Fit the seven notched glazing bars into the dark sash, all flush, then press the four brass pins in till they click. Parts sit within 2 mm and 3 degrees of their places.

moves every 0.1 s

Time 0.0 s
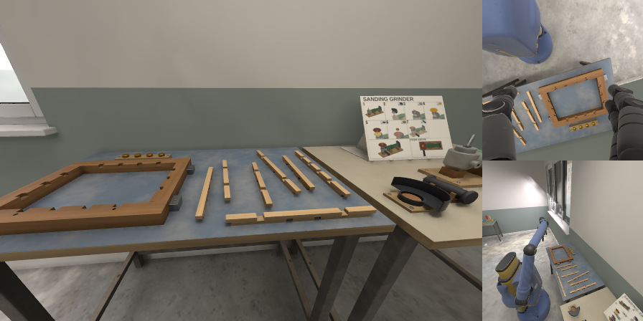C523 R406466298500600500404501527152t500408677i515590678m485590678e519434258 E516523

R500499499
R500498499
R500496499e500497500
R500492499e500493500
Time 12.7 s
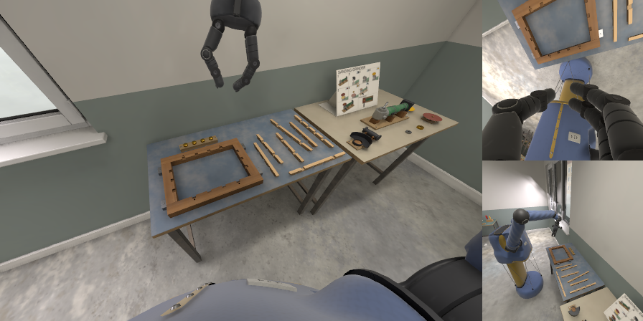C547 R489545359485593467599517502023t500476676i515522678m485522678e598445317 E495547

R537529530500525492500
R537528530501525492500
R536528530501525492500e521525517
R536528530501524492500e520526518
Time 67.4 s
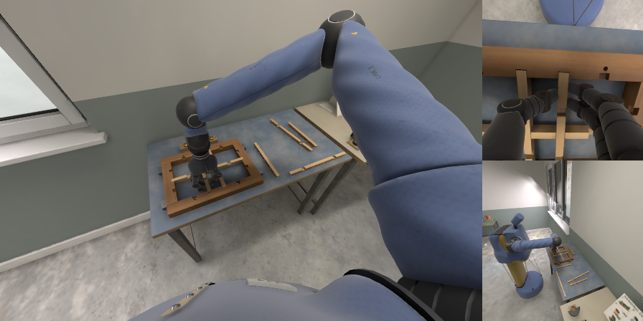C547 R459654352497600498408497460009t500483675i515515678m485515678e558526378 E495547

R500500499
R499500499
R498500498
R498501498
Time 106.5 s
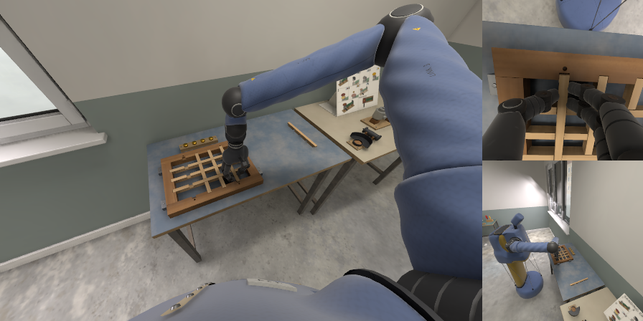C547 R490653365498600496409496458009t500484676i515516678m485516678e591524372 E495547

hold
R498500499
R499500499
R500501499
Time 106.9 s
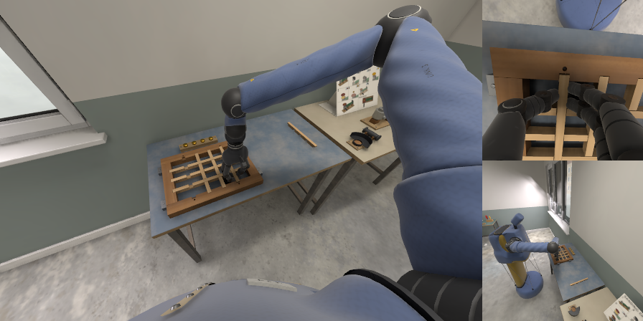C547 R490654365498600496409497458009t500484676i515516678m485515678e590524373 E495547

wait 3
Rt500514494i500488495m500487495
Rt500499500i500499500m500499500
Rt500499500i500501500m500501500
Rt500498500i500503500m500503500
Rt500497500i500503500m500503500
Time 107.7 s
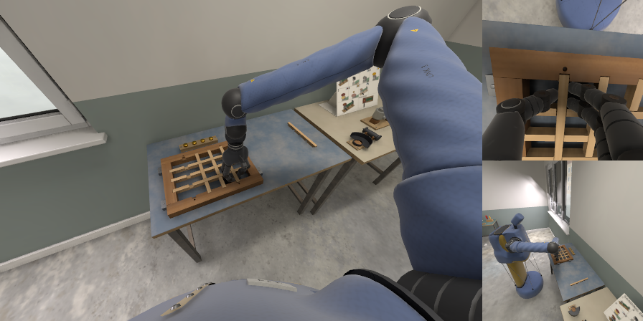C547 R490654365498600496409497458014t500481676i515518678m485518678e590524372 E495547

Ri500503500m500503500
Rm500503500
Rt500498500i500502500m500503500
Rt500498500
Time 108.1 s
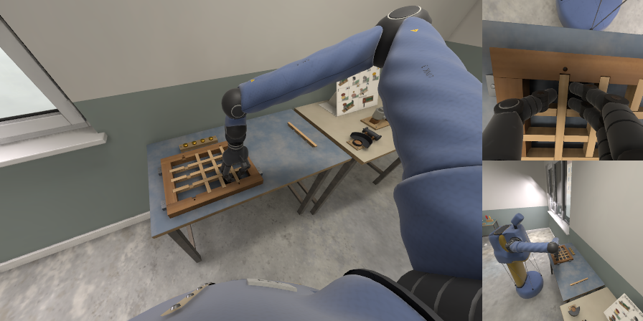C547 R490654365498600496409497458021t500478676i515521678m485522678e590524372 E495547

hold
Ri500501500
hold
Rt500499501
hold
Rt500499500
R499494500
R499486499
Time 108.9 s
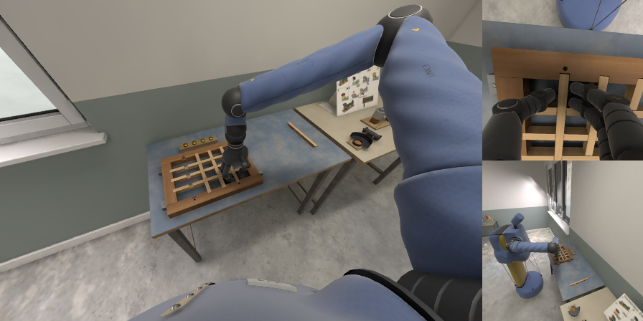C547 R490653365498600496409497458024t500476676i515522678m485522678e590524372 E495547

R505477502
R515472508
R527474515e532484485
R538484521e537490483
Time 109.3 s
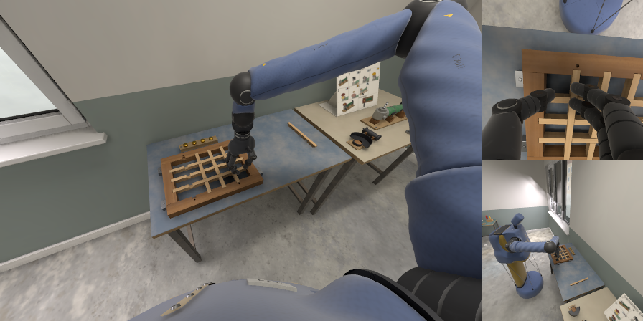C547 R498643370498600497409496458024t500476676i515522678m485523678e599517368 E495547

R543493525e541498483
R545497527e542501482
R545498526e538502482
R545498526501499499500e536503482
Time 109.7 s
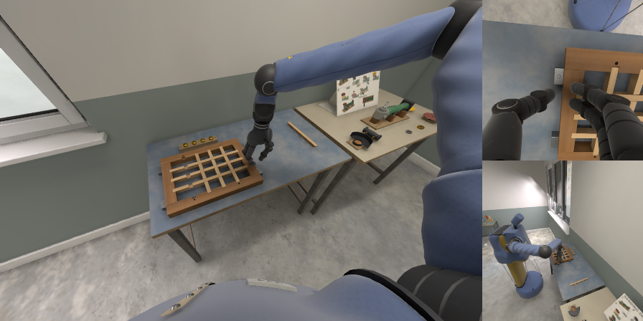C547 R517642381497600496409496458024t500476676i515522678m485522678e615516361 E495547

R546498526e534503482
R545499526e533503482
R545499526e529504483
R546499527501500499500e527504483
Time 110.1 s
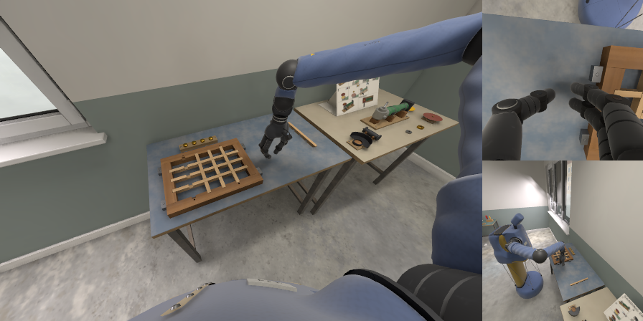C547 R534642392497600496410496457024t500476676i515522678m485522678e629518353 E495547

R545498526e526504483
R546498526501499499500e523504484
R545498526e520504486
R546499526e518504487
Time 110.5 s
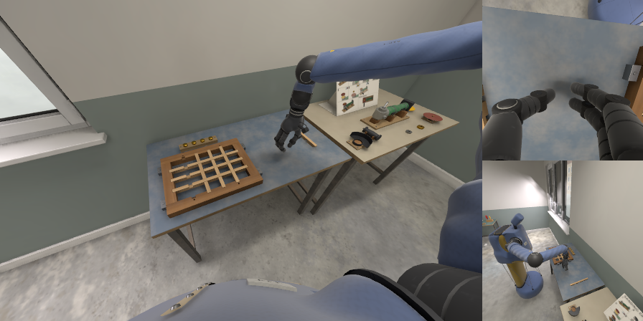C547 R556642405497600497410496457024t500476676i515522678m485522678e639519346 E495547

R545499526e516504488
R545498526e514504489
R545498526501500499500e512504491
R545499526502499499500e511505492
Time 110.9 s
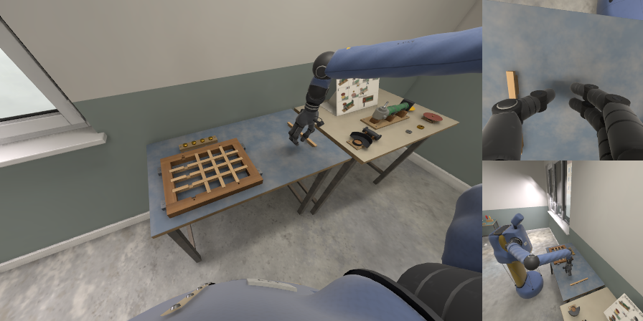C547 R573642415497600497410496457024t500476676i515522678m485522678e645520341 E495547

R545501526e507504495
R545505525
R540509523
R534514519
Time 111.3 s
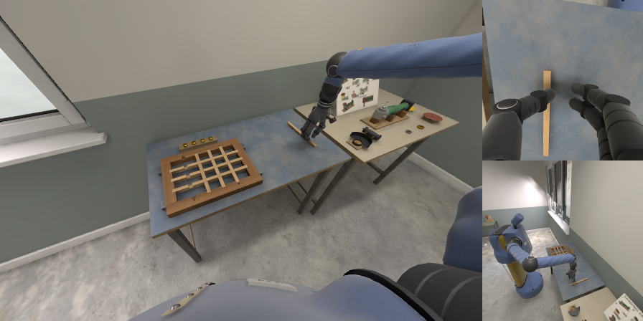C547 R591645426497600498410496456024t500476676i515522678m485522678e647522340 E495547

R524514514
R514511508
R506506503
R501501500
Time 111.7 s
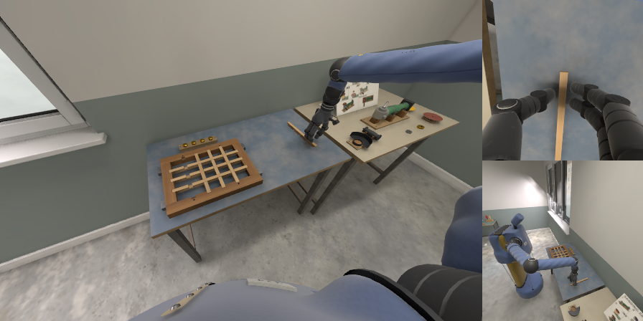C547 R599650431497600498410497456024t500476676i515522678m485522678e647525340 E495547

hold
R499498499
hold
R498503499
R497509500
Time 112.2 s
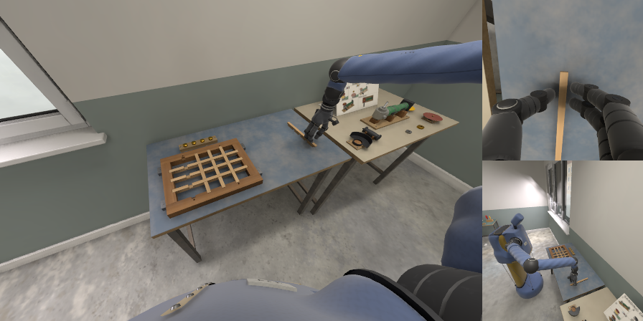C547 R599651431498600498410497456024t500476676i515522678m485522678e647526341 E495547

R496513500
R497514500e500516504
R499513498e503520502
R501509498
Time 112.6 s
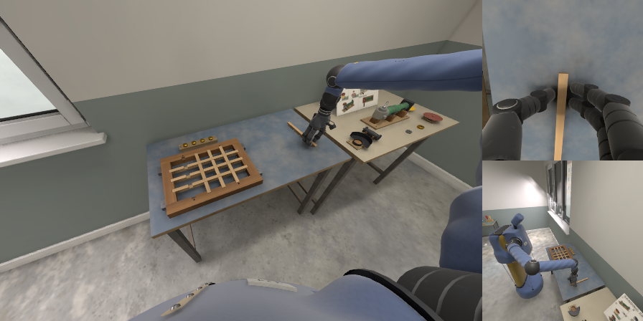C547 R598658431498600498410497456024t500476676i515522678m485522678e648531342 E495547

R500505499
hold
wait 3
R499498498
hold
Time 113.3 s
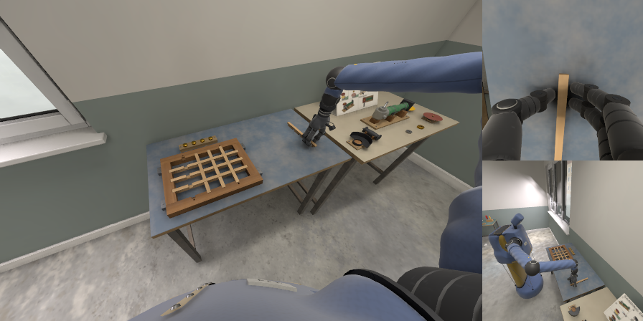C547 R598659431498600498410497456024t500476676i515522678m485522678e648532342 E495547

R499498498t500501501
hold
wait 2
Rt500506500i500496500m500495500
Ri500495500m500494500
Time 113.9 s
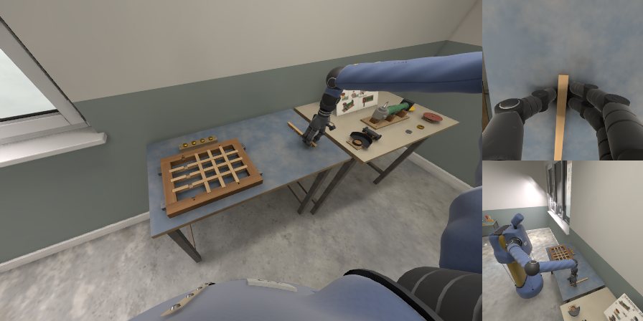C547 R598658431498600498410497456022t500477677i515522678m485522678e648532342 E495547

Rt500507499i500495500m500494500
Rt500507500i500495500m500494500
Rt500501500i500498500m500499500
Rt500511495i500492497m500491496
Rt500522489i500483493m500482492
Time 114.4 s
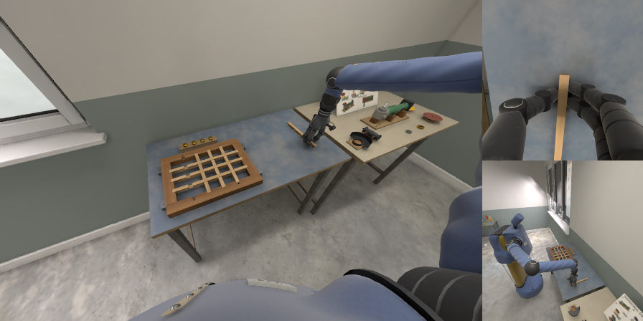C547 R598658431498600498410497456013t500482678i515518679m485517679e648532342 E495547

Rt500530483i500477489m500476488
Rt500529484
Ri500477490m500476489
hold
hold
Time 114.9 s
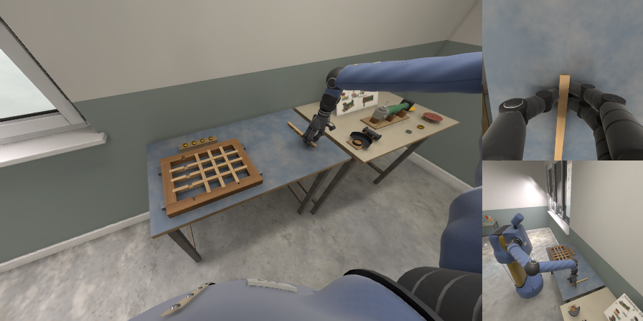C547 R598659431498600498410497456009t500484676i515516678m485516678e648532342 E495547

R499489499
R499478498
R493466495
R486461491
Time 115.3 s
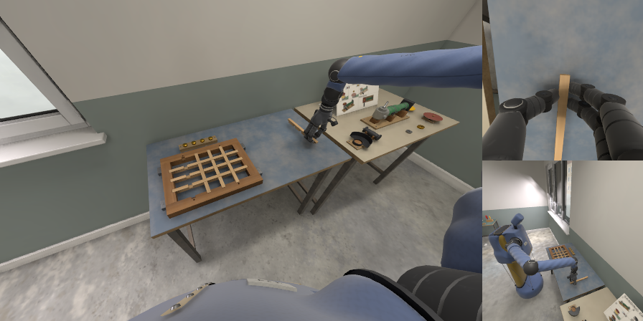C547 R596649429497600499410497456009t500484676i515516678m485516678e649529340 E495547

R471467484e497486499
R459478478e494490503
R452489474e492495506
R451496473e491498508
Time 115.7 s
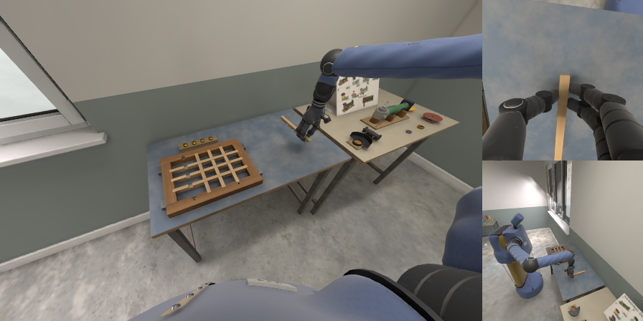C547 R583641422498600499410498456009t500484676i515516678m485516678e648524340 E495547

R450499472499500501500e489499510
R449499472
R450499472
R450498472
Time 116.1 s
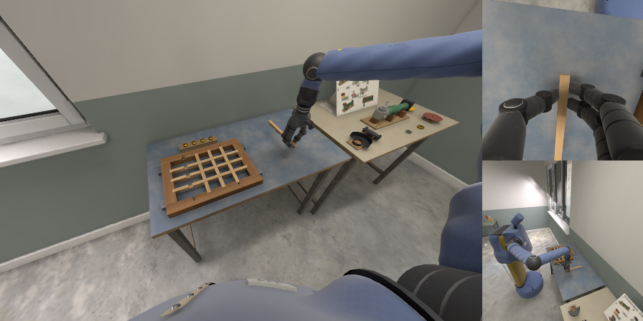C547 R560642409498600498410498456009t500484676i515516678m485516678e643523344 E495547

R450498472e483499514
R449498472499501501500e479498516
R450499473e477499517
R450499473e475500518
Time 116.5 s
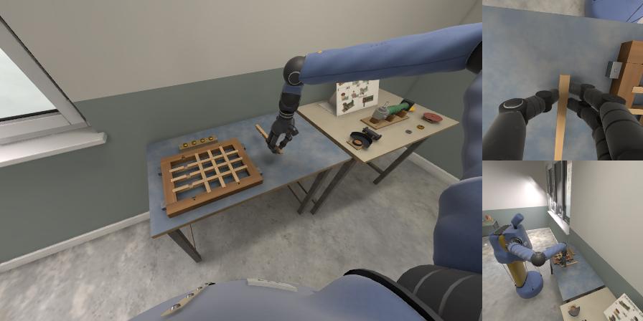C547 R539642398498600498410497457009t500484676i515516678m485516678e634521351 E495547

R450499472e474500518
R451498472
R450499472
R450498473
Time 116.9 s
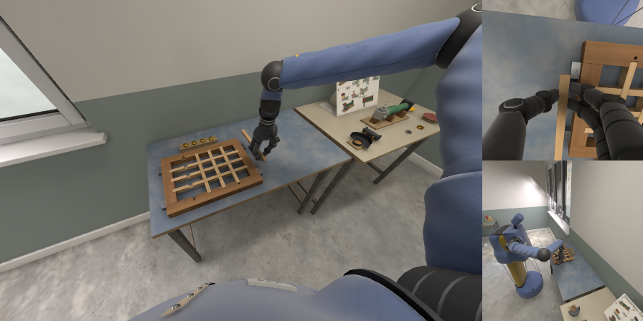C547 R519642386498600498410497457009t500484676i515516678m485516678e621521359 E495547

R451499473499500500500e464500519
R451499472e462498518
R450499472e462499517
R451498473e461502516
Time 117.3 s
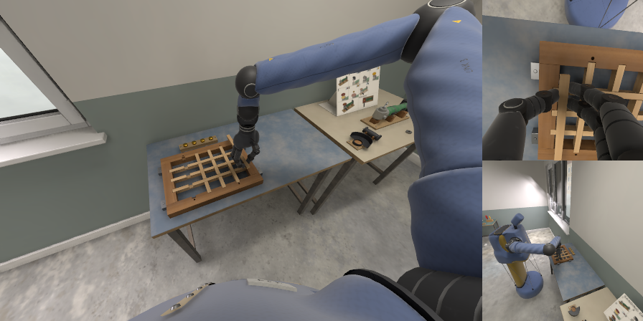C547 R498642374499600497410497457009t500484676i515516678m485516678e604520367 E495547

R451498473e459501515
R451499473499501501500e457503514
R450499472e455504513
R451499473e454503511
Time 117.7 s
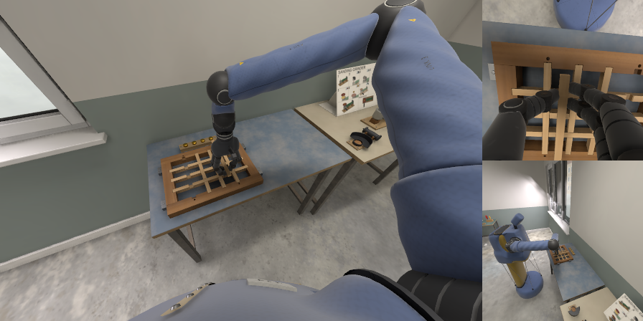C547 R478642363498600497409497458009t500484676i515516678m485516678e584520373 E495547

R451499472
R451499472
R451500473
R452501474500500500500e449505504
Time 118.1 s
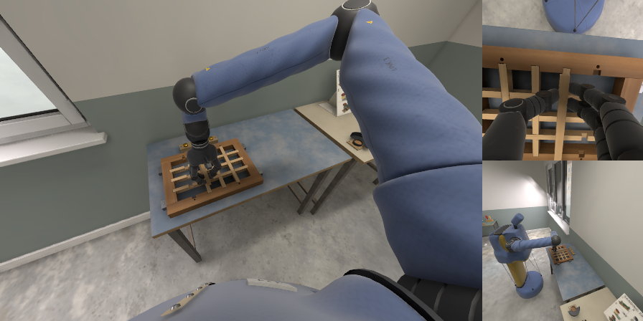C547 R458642352498600497409497458009t500484676i515516678m485516678e562521376 E495547

R457504476e456505503
R465507480e465508502
R477508486e476509501
R486507491t500528486i500476489
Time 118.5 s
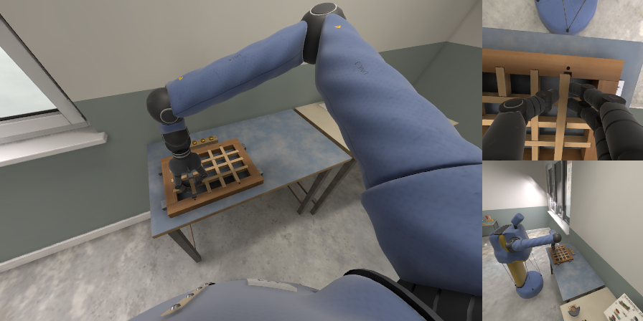C547 R445645344499600496409498458009t500484676i515516678m485516678e545523377 E495547

R493503496
hold
hold
hold
R499504500
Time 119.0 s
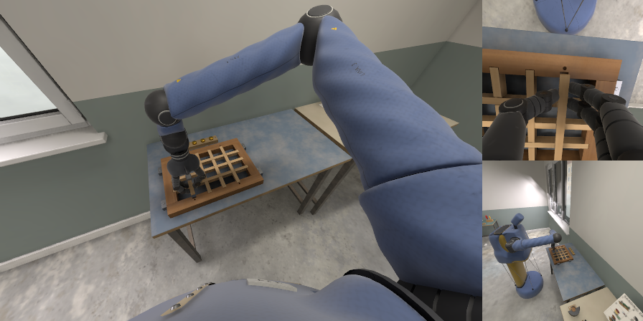C547 R444646344498600496409497458009t500484676i515516678m485516678e543524377 E495547

R498508500
R498508500
R499506500
R500504499
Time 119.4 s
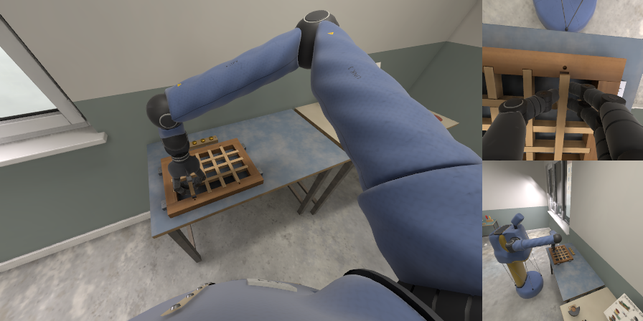C547 R444649344498600496409497458009t500484676i515516678m485516678e543527377 E495547

R500502498
R499500497
R499501497
R498503497
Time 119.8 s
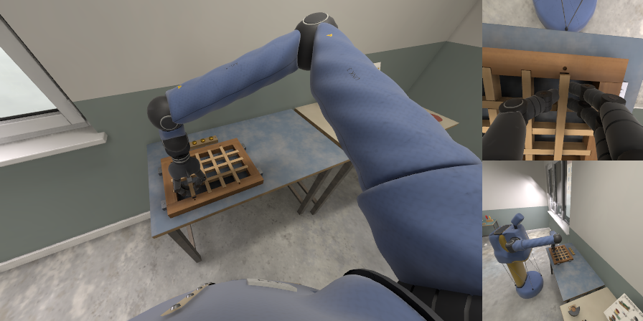C547 R444650344498600497409497458009t500484676i515516678m485516678e542528377 E495547

R497504498
R497505499
R498504499
R499502499
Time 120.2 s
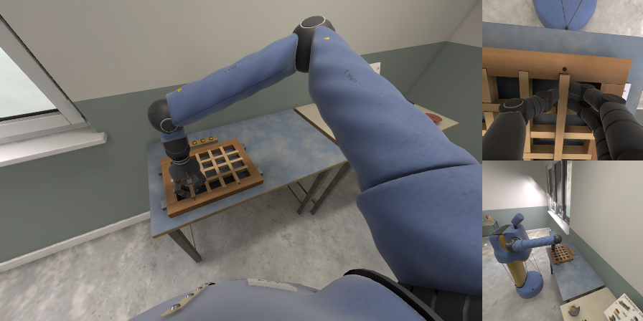C547 R444652344498600497409497458009t500484676i515516678m485516678e541529378 E495547

R500501499
R501500499
R501500500
R502500500
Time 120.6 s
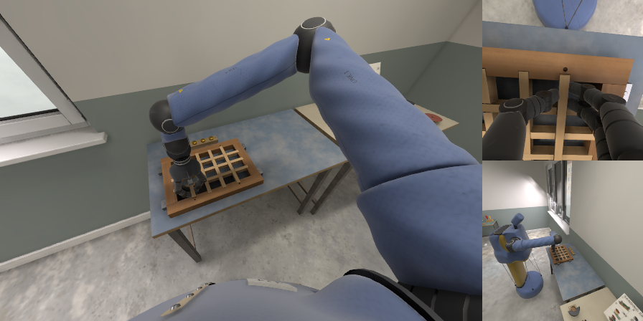C547 R444653344498600497409497458009t500484676i515516678m485516678e542530378 E495547

hold
hold
R500500499
R499501499
R499501498
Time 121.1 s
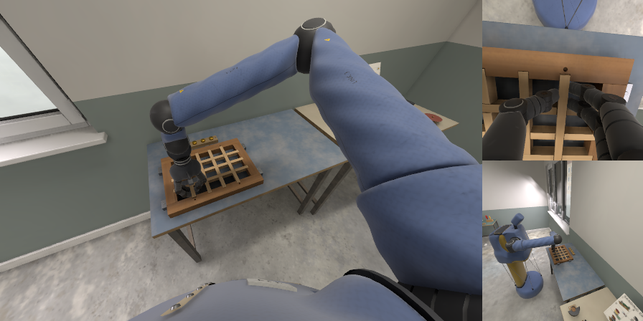C547 R444653344498600497409497458009t500484676i515516678m485516678e542530378 E495547

R498501498
R498501498
R499502498
R501502499
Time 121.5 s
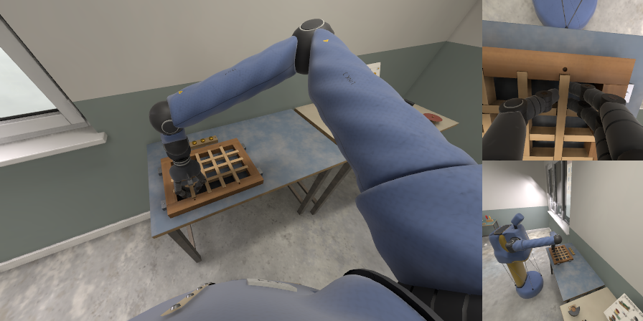C547 R444654344498600497409497458009t500484676i515516678m485516678e542530378 E495547

hold
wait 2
Rt500514494i500487495m500487495
Rt500501500i500499500m500499500
Rt500499500i500501500m500501500
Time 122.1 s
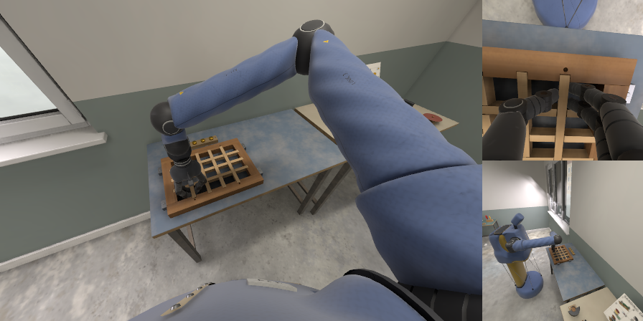C547 R444654344498600497409497458011t500483676i515517678m485517678e542531378 E495547

Rt500498500i500502500m500502500
Rt500497499i500503499m500503499
Rt500495500i500505500m500504500
Rt500495500i500505500m500504500
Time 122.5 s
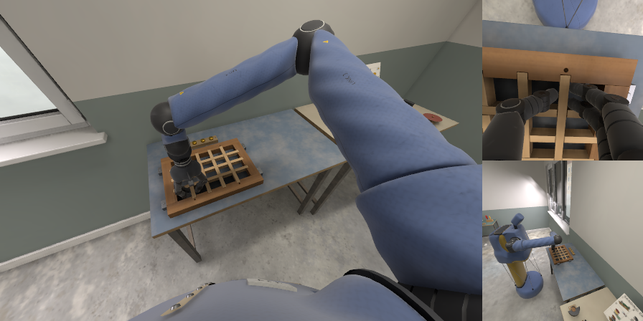C547 R444654344498600497409497458017t500481676i515520678m485520678e542531378 E495547

Ri500505500
Rm500501500
hold
hold
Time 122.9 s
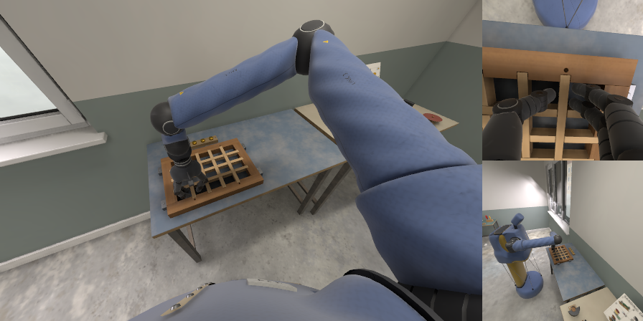C547 R444654344498600497409497458025t500476676i515525678m485523678e542531378 E495547

R499490499i500501501
R499481499i500500501e504487498
R499472499e506480497
R499470498i500497500e503471494
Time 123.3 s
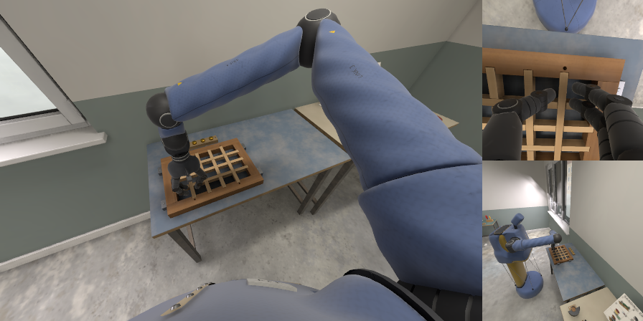C547 R444646344498600497409497458025t500476676i515525679m485523678e543526377 E495547

R499480499e502476495
R499493499
hold
hold
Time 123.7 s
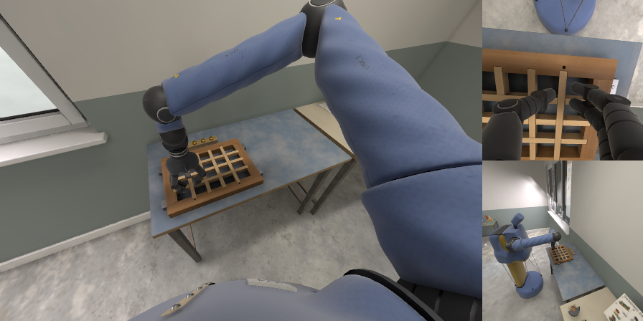C547 R444643344498600497409497458024t500476676i515523678m485523678e543519376 E495547

hold
hold
Rt500496502i500503501m500503501
Rt500480506i500519505m500519505
Rt500456506i500537505m500540505
